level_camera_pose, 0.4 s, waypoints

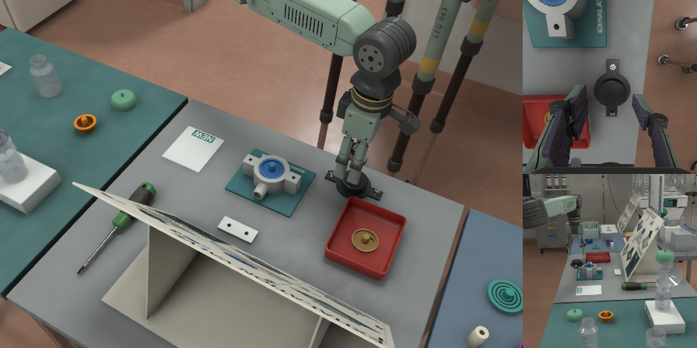R 183 658 573, 0 100 0, 47 0 88, 59. Camera 734, 1 77 63, 100 -2 0
R546664393500600500547500588059

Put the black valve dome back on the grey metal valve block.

R548667393500600500547500588059
